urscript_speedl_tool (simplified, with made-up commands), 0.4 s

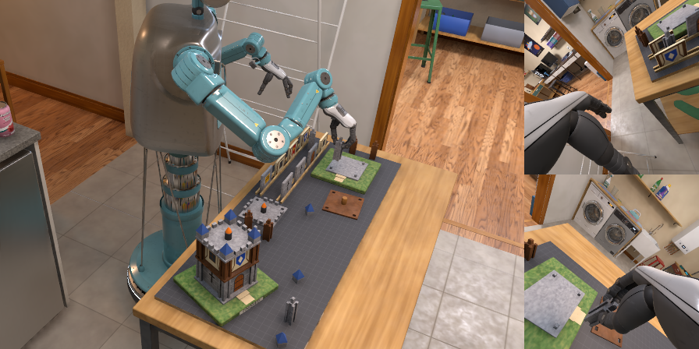R 325 887 1483, 0 100 0, 86 0 -51, 16, tips 15 32 124, 24 63 125, 6 62 125. L 121 952 1945, -4 100 0, -100 -4 -4, 96, tips 15 12 123, 21 -106 124, 4 -106 125. Base. Camera 1059, 4 57 82, 100 -7 0

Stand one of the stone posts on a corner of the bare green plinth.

right: speedl(in_tool([0.000, 0.000, 0.000, 0.00, 0.00, 0.00]), a=5)
right: rq_move(253)
right: set_thumb([0.000, 0.000, 0.000])
right: set_index([0.000, 0.000, 0.000])
right: set_middle([0.000, 0.000, 0.000])
left: speedl(in_tool([0.000, 0.000, 0.000, 0.00, 0.00, 0.00]), a=5)
left: rq_move(0)
left: set_thumb([0.000, 0.000, 0.000])
left: set_index([0.000, 0.000, 0.000])
left: set_middle([0.000, 0.000, 0.000])
set_base([0.035, 0.000, 0.128])
